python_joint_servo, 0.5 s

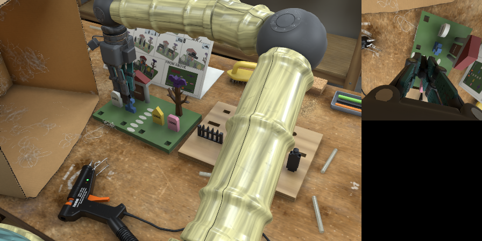R joints 114 23 70 88 -67 -81 -3, 792 2 160, -1 0 -100, 89 -46 -1, 15. Torso joints 589. Base. Camera -54 -280 782, 74 11 -66, 11 -99 -4
arm.servo_j([1.989, 0.398, 1.214, 1.542, -1.166, -1.415, -0.053])
arm.gripper.move(0.015)
torso.move(0.589)
base.move(0.000, 0.000, 0.000)

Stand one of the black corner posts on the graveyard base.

arm.servo_j([1.954, 0.237, 1.233, 1.379, -1.156, -1.415, -0.040])
arm.gripper.move(0.008)
